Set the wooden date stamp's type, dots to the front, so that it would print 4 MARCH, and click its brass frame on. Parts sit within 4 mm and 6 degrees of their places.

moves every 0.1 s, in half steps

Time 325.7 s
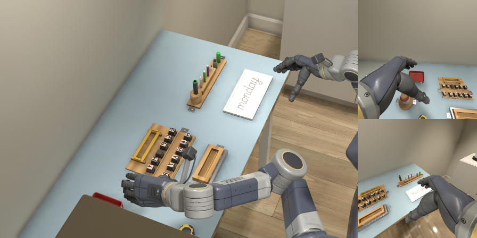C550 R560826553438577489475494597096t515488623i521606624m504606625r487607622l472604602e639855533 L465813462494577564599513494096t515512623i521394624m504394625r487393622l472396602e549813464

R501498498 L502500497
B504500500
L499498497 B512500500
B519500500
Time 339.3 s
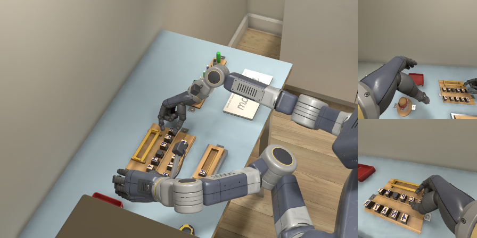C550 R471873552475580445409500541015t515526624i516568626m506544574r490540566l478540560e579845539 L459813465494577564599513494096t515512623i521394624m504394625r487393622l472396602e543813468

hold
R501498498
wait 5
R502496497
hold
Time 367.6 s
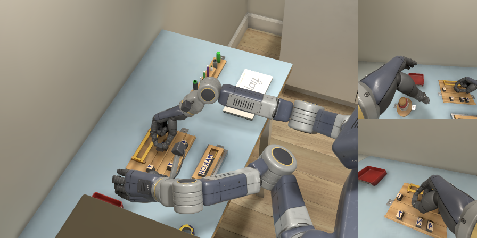C550 R465867534475582448409498542005t515531624i516559626m507544570r490541562l479540556e577846537 L459813465494577564599513493096t515512623i521394624m504394625r487393622l472396602e543813468

R577476493503500507500m500500497l500500498e570536512
R596490493504500509500m500500497r500500497l500500498e585552498
R606496492504500509500e593558486
R608498491504500509500m500500497r500501497l500501498e593558475
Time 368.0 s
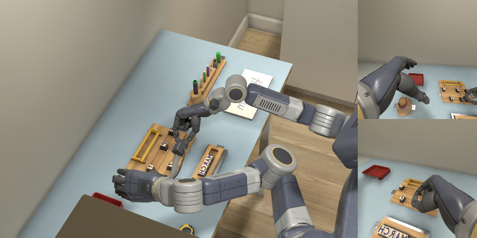C550 R484864533469582451410491543006t515531624i516559626m507544567r490541559l479540554e595856537 L459813466494577564599513493096t515512623i521394624m504394625r487393622l472396602e543813468

R605502489504500509500e587556462
R587512485503500507500m500500497l500501498e571550452
R565522481501500505500e552542450
R538524484m500501498r499501499l500501499
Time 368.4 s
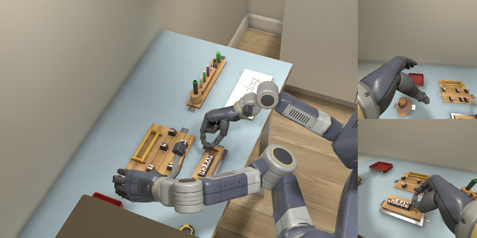C550 R503866530463580454411484543006t515531624i516559626m507544564r490541557l478541551e612868527 L459813466494577564599513493096t515512623i521394624m504394625r487393622l472396602e543813468

R517518487
R505510491
hold
hold
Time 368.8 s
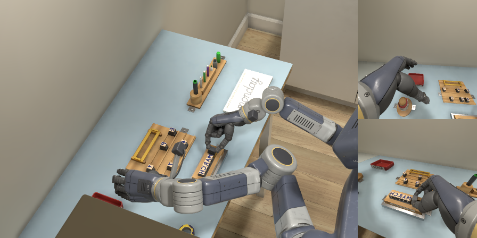C550 R505869529463580453411484543006t515531624i516559626m507545563r489542556l478542551e613870523 L459813466494577564599513493096t515512623i521394624m504394625r487393622l472396602e543813468

hold
R498506496
R497512493503500499500
R505510491
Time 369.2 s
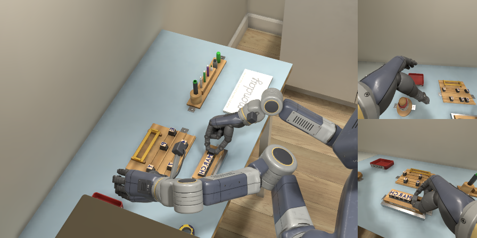C550 R505871528463581454411484543006t515531624i516559626m507545563r489542556l478542551e613871523 L459813466494577564599513494096t515512623i521394624m504394625r487393622l472396602e543813468

R510504492501500498500
R505504496497500493500
R496506500492500486500
R490506501491500480500
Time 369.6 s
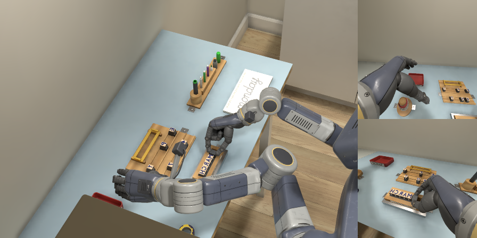C550 R505872528469582451410492543006t515531624i516559626m507545563r489542556l478542551e613870524 L459813466494577564599513494096t515512623i521394624m504394625r487393622l472396602e543813468

R489506498493500481500
R493502496495500490500
R498498496499500497500
hold
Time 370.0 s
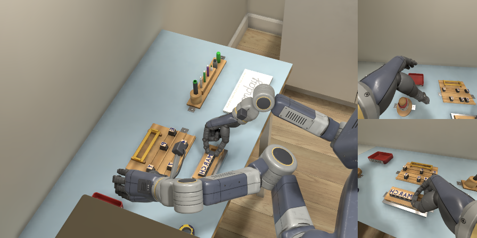C550 R504873528475582449410500543006t516531624i516559626m507545563r489542556l478542551e609867529 L459813466494577564599513493096t515512623i521394624m504394625r487393622l472396602e543813468

hold
R499500497499500502500t501509498i501491497r500501500
R499500497497500501500t500503499i500497499
Rt500499500i500501500r500499500
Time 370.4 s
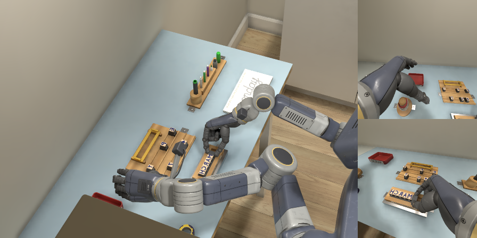C550 R504873528475581448410500543007t515530624i516559626m507545563r490543556l478542551e609867528 L459813466494577564599513493096t515512623i521394624m504394625r487393622l472396602e543813468

Rt500498500i500502500r500499500
R500496496t500497500i500503500
R502492497t501496500i500504500
R501478498t500496500i499507500m500499505r500500503l501498502
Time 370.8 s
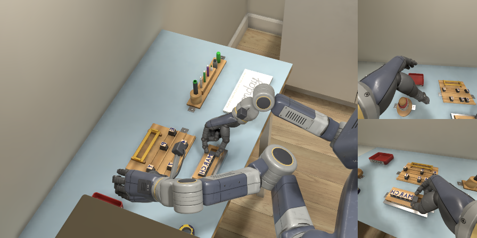C550 R504872528475581448410500543013t516526625i516563626m507545563r490542556l478542551e609867529 L459813466494577564599513494096t515512623i521394624m504394625r487393622l472396602e543813468

R499466502499500502500t500499500m500499504r500499504l500499503
R490466513496500502500m500499508r500499507l501498506
R477476526495498501500
R462494543493498503500m499501504r500500504l500500502e472470530
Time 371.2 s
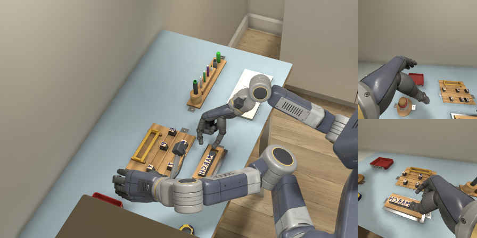C550 R500866532474579445409500542015t515525625i515568626m507543571r490541563l479539557e606863533 L459813465494577564599513494096t515512623i521394624m504394625r487393622l472396602e543813468

R449508556492500505500m499500502r500500502l500500502e467470527
R444514562492500505500m500500502r500500502
R444516562492498505500m500500502
R450520544492500505500m500500502l500500501
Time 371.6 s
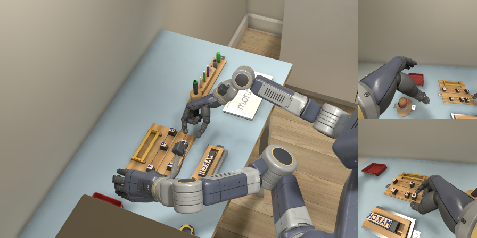C550 R488869546473575439409500541016t515526625i515568626m506543573r490541566l478539559e597856538 L459813466494577563599513494096t515512623i521394624m504394625r487393622l472396602e543813468

R460524523495500504500
R476520504
R489514495
R497506493500502500500
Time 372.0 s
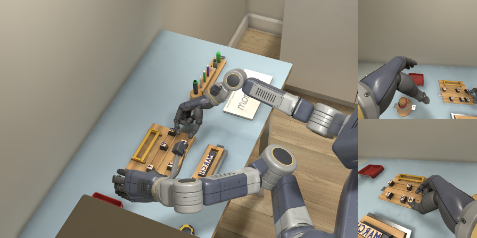C550 R483873547472573438409500541015t515526625i515568626m506543574r490541566l478539559e591854538 L459813466494577564599513494096t515512623i521394624m504394625r487393622l472396602e543813468

hold
hold
hold
R501510487
R500520477t499505500i500494500
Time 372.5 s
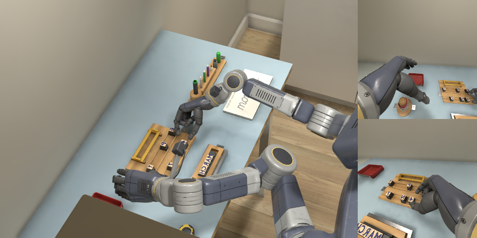C550 R483874546472573438409500542015t515526625i515568626m506543574r490541566l478539559e592855537 L459813466494577564599513494096t515512623i521394624m504394625r487393622l472396602e543813468

R497520477499502502500i500493500
R495512485t500505500i501493500
R498506492500500500500t500505500i501492500
Rt500505500i501493500
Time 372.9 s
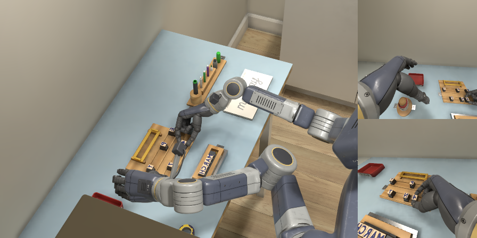C550 R482877543471573438409500542007t515531625i516561626m506543574r490541566l478539559e592858535 L459813466494577564599513494096t515512623i521394624m504394625r487393622l472396602e543813468

Rt500503499i500495498l501500500
R501498498t500508497i501491496m500500498r500500498l501500499
R501486498t501512496i502487495m500500497r500500497l501500497
R502468497i502488496m500500497
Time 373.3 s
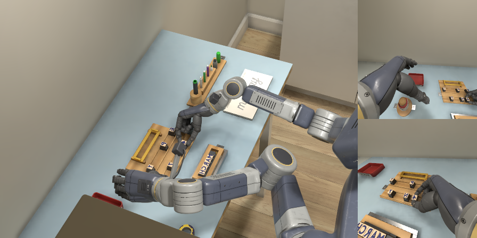C550 R482877543471573438409500542006t515531624i516559626m506543573r490541564l479539558e592857535 L459813466494577564599513494096t515512623i521394624m504394625r487393622l472396602e543813468

R508448495502500501500i502489496m500500497r500500497l501500497e505484515
R516438493504500505500m500500497r500500497e514488516
R537450485504500509500m500500497l500500498e532510501
R560470475503500511500m500500497r500500497l500500498e553532483
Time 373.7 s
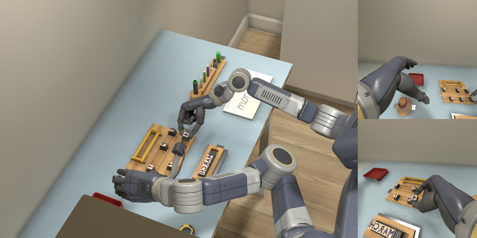C550 R486866541468573440410496542005t515531624i516559625m506544569r490540561l479539555e596857537 L459813466494577564599513493096t515512623i521394624m504394625r487393622l472396602e543813468

R577486470504500512500
R584496467505500510500m500500497r500501497l500501498
R572510467504500509500
R553520471502500508500m500500497r500501498
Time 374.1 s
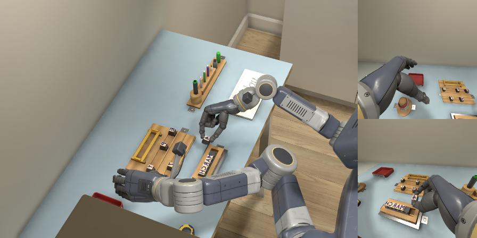C550 R503865535461572443411487543006t515531624i516559625m506544566r490541558l479540552e610868527 L459813466494577564599513493096t515512623i521394624m504394625r487393622l472396602e543813468

R530522481502500504500r500501498l500501499
R515516488502498501500
R506508494m500501499r500501499l500501499
hold
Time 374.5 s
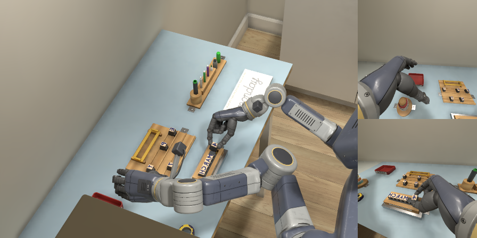C550 R507868532460572443411484543006t515531624i516559625m506544564r490542556l478541551e613872521 L459813466494577564599513494096t515512623i521394624m504394625r487393622l472396602e543813468

R501500498
hold
hold
R499500495
R495504492
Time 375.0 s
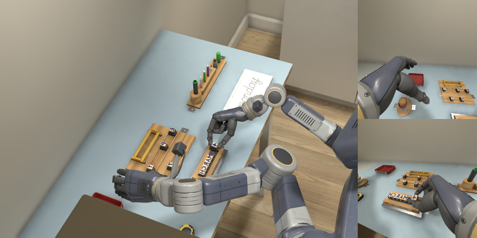C550 R507869532460572443411484542006t515531624i516559625m507545563r490542556l478542551e613872521 L459813466494577564599513494096t515512623i521394624m504394625r487393622l472396602e543813468

R497506493
R502508497
R508506495
R509504494
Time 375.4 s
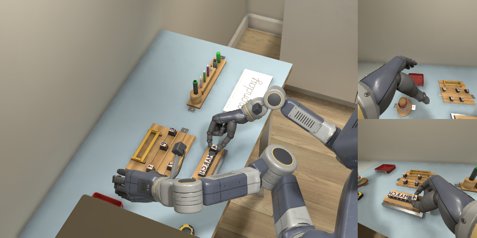C550 R507871532460572443411484542006t515531624i516559625m507545563r490542556l478542551e614873519 L459813466494577564599513493096t515512623i521394624m504394625r487393622l472396602e543813468

R505502496497500493500
R496504500493500484500e493484531
R490508501493500481500
R492508502493500481500
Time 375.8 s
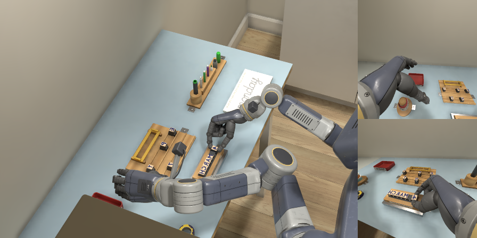C550 R507872532467573440410494543006t515531624i516559625m507545563r490542556l478542551e612870523 L459813466494577564599513494096t515512623i521394624m504394625r487393622l472396602e543813468

R496504500496500488500
hold
hold
hold
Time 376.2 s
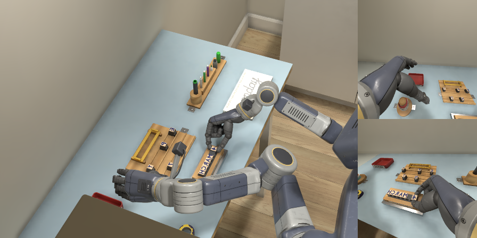C550 R506873532471573439410500543006t515531624i516559625m507545563r490542556l478542551e611869526 L459813466494577564599513493096t515512623i521394624m504394625r487393622l472396602e543813468

hold
hold
R499500497
hold
hold
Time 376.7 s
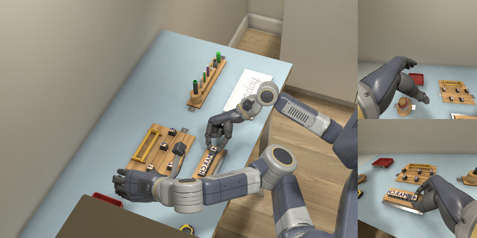C550 R506873532471573439410500543006t515531624i516559625m507545563r490542556l478542551e611869526 L459813466494577564599513494096t515512623i521394624m504394625r487393622l472396602e543813468

R498498496499500502500t502509498i501492498
R498498496497500501500t500503499i500497499
Rt500499500i500501500
Rt500498500i500502500
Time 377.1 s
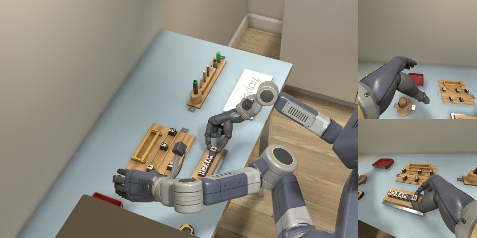C550 R506873532470572438410500543008t515530625i516560625m507545563r490542556l478542551e611869526 L459813466494577563599513493096t515512623i521394624m504394625r487393622l472396602e543813468

R500496496t500497500i500504500
R502492497t500501500i500501500
R501484498t500497500i499505500m500500502r500499502l500499501
R501476498503500499500t500489500i499513500m500499505r500497503
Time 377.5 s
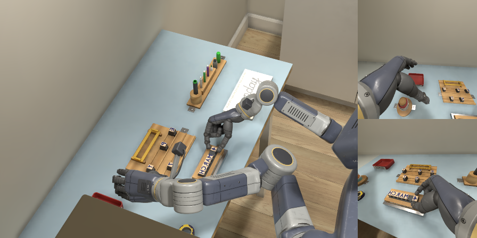C550 R506871531471572438410500543011t515528625i516563626m507545564r490542556l478541551e610868526 L459813466494577564599513494096t515512623i521394624m504394625r487393622l472396602e543813468

R495470497511500497500t500488500i499515500m500499504r500499506l501498505
R491470495519500493500i500510500m500498505r500499504l501499504
R493478493522500490500m500500506r500500503
R494486494521500492500m500500506r500500502l500500502e488474528
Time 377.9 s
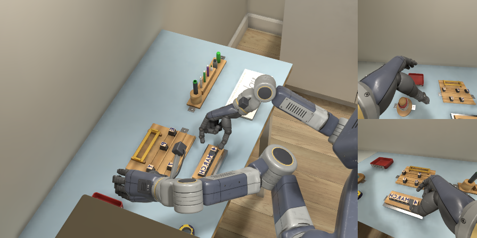C550 R504866531474581447410500543029t515517625i515577626m507543571r490540562l479540555e608864532 L459813466494577564599513494096t515512623i521394624m504394625r487393622l472396602e543813468

R496492495513500494500r500500502
Rr500500502l500500502
Rr500500502l500500502
Rr500500502
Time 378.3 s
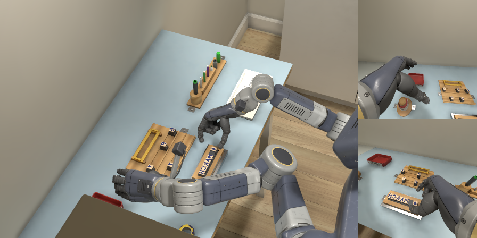C550 R504865531476584451410500543030t515516625i515577626m507543574r490540565l478540558e607862534 L459813466494577564599513494096t515512623i521394624m504394625r487393622l472396602e543813468

Rl500500501
Rt500497500i501505500m499500504
Rt500488501i503514501m499504522
Rt500479500i505522500m498527543
Rt501477498i506521498m500552543l501500501
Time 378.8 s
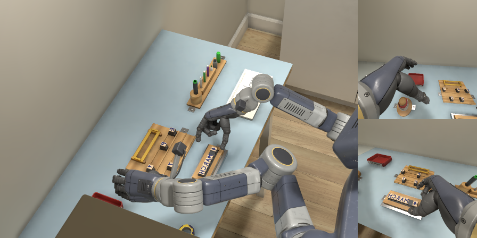C550 R504865531476584451410500543052t515504626i518592627m505549600r490540566l478540559e607862534 L459813466494577564599513494096t515512623i521394624m504394625r487393622l472396602e543813468

Rt501484497i506514497m500555525
Rm502536506
Ri502502500m501516500
hold
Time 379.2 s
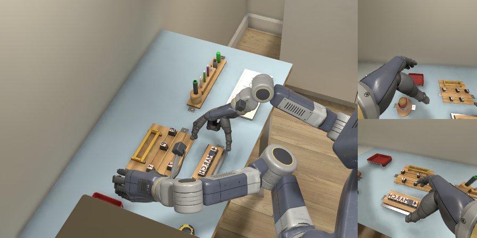C550 R504865531476584451410500543096t515489623i524606624m506604625r490540566l479540560e607862534 L459813466494577564599513493096t515512623i521394624m504394625r487393622l472396602e543813468

hold
R486496501t500506501i500495501m500497500
R465492504t500518502i500488501m500488500
R440494510508500498500t499518501i500487500m500488500
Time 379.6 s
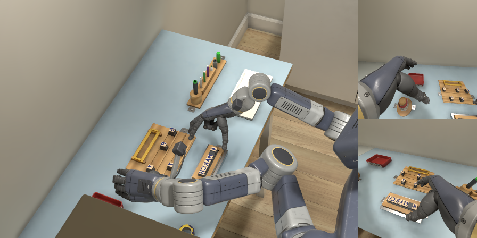C550 R500865532477584451410500543090t516496624i524599626m506601625r490540566l479540560e604860536 L459813466494577564599513494096t515512623i521394624m504394625r487393622l472396602e543813468

R422500513518500494500t499514501i500488500m500488500
R409500515525500490500t500513500i500488500m500488500
R402500515531500488500t500506500i500487500m500488500e406430520
R400502514534500486500t500506500i500489500m500488500e401424508
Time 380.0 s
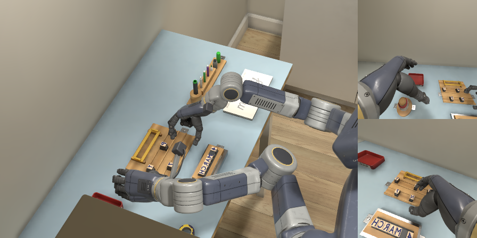C550 R481866536484593466409500542056t515513624i524582625m506585625r490540566l479540560e586848541 L459813466494577563599513494096t515512623i521394624m504394625r487393622l472396602e543813468

R401502512536500487500t500503500i500495500m500495500e395424492
R401500512536500487500t500503500i500497500m500495500
R405502514533500488500t500499500i500499500m500499500
R421512510530500490500t500504500i500496500m500497500r500500499l500500499
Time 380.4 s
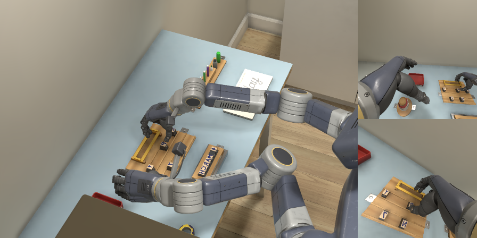C550 R460867541495599490409499541046t515516624i524576625m506577625r490540566l479540560e564832536 L459813466494577564599513494096t515512623i521394624m504394625r487393622l472396602e543813468

R444522508523500493500t500502500i500499500m501499500r499500500l500499500
R469522505514500497500t500504500i500499500m500498500
R491518504t500499500i500502500m501500500r500500501
R502510501t500499500m500501500
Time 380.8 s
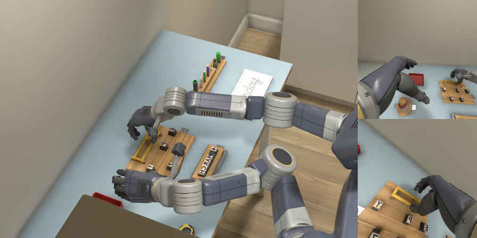C550 R451871542499600500409499541042t515519625i524575625m506576625r490540566l479539560e555827528 L459813465494577564599513494096t515512623i521394624m504394625r487393622l472396602e543813468

Rm500501500
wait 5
R503498499
hold
hold
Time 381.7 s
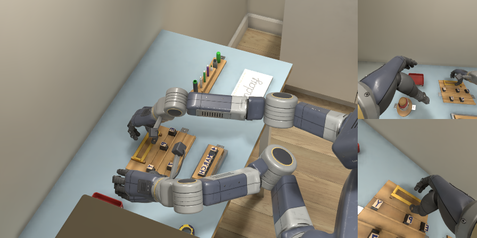C550 R452872543498600501409498541044t515517625i524576625m506577625r490540566l479539560e555828528 L459813465494577564599513494096t515512623i521394624m504394625r487393622l472396602e543813468

R504512498
R504526498
R504530498500502500500
R502528497
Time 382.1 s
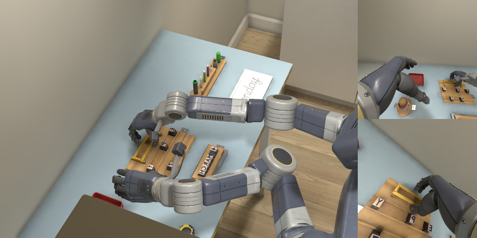C550 R452877543499600501409498542044t515517625i524576625m506577625r490540566l479539560e555830528 L459813465494577564599513494096t515512623i521394624m504394625r487393622l472396602e543813468

R502524497
R504520498
R503510499
hold
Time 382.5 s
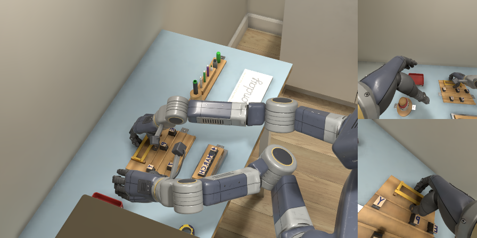C550 R452881542498600501409498542044t515517624i524576625m506577625r490540566l479539560e555832527 L459813465494577564599513494096t515512623i521394624m504394625r487393622l472396602e543813468

hold
hold
R503496499
R503492499t500505500i500496500m500496500
R501490498t500505500i500495500m500495500
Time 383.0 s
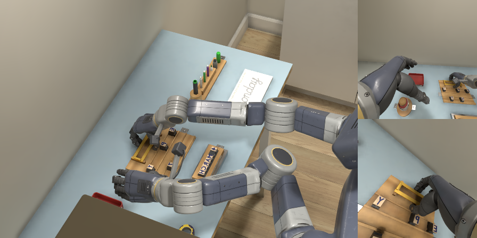C550 R452880543499600501409499542043t515518624i524575625m506576625r490540566l479539560e555831527 L459813465494577564599512494096t515512623i521394624m504394625r487393622l472396602e543813468

Rt500505500i500495500m500495500
Rt500505500i500495500m500495500
Rt500499500i499500500m500498500
Rt500507498i499497499m500497499r500500499
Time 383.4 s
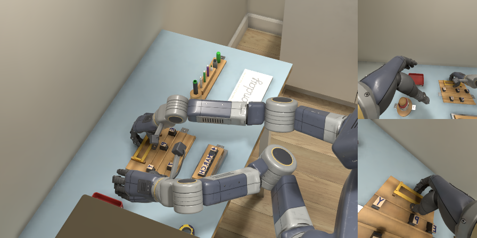C550 R452880543499600501409498542036t515520625i523572626m506571626r490540566l479539560e555831527 L459813465494577564599513494096t515512623i521394624m504394625r487393622l472396602e543813468

R503496499t501516496i499493498m500494497r500500497l500500498
R503484499t502522495i499490498m500491497l501500497
R504466498t502520495r500500497
R508446495i499490498m499491497r500500497l501501497e502476513
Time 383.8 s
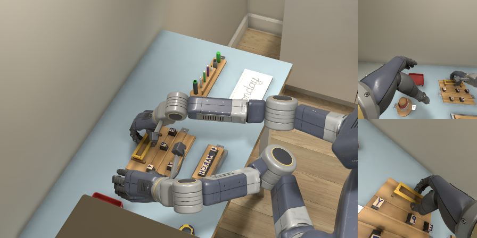C550 R452875543498600501409498542033t515523624i523571625m507571625r490540563l479539557e556830528 L459813465494577564599513493096t515512623i521394624m504394625r487393622l472396602e543813468

R517434492m499490497r500500497
R537444482502500504500t501519495r500500497l500500498
R559464473503500507500r500500497l500500498
R576484464504500509500
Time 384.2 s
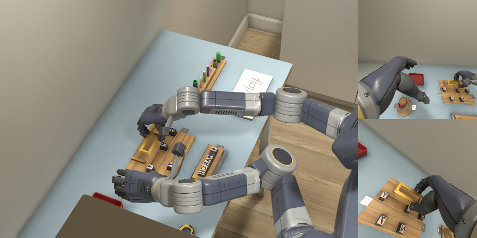C550 R461865538494600503409494542033t515523624i523571625m506571625r491540559l479539554e563831535 L459813465494577564599512493096t515512623i521394624m504394625r487393622l472396602e543813468

R585492461504500512500r500501498l500501498e573546538
R586496459504500512500
R587498457504498512500
R587500457507498511500r499501499l500501499
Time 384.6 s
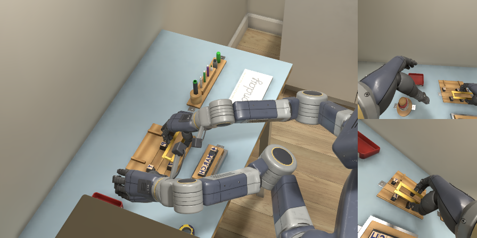C550 R480864530484598507410483541033t515523624i523571625m506571625r491541558l479540552e580842542 L459813465494577564599513493096t515512623i521394624m504394625r487393622l472396602e543813468

R586498459507500511500e567542506
R584498458505500510500e566538500
R583504460504500509500r500501499l500501499e564540492
R569516467503500507500e558540486
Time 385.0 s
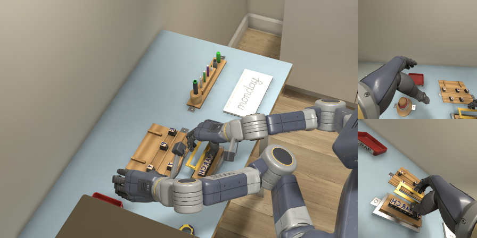C550 R498864521476596511413473541033t515523624i523571625m506571625r490542556l478542551e595851541 L459813465494577564599513493096t515512623i521394624m504394625r487393622l472396602e543813468

R551526475e547534484
R531524484500500500500e532524487
R516518489e517514492
hold
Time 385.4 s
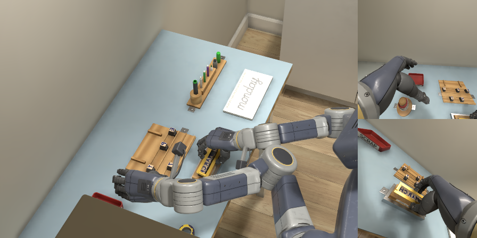C550 R503869518475596511413472541033t515523624i523571625m506571625r490542556l478542551e603857538 L459813466494577564599513493096t515512623i521394624m504394625r487393622l472396602e543813468

hold
hold
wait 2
R497508501499498502500
R491514504499496502500
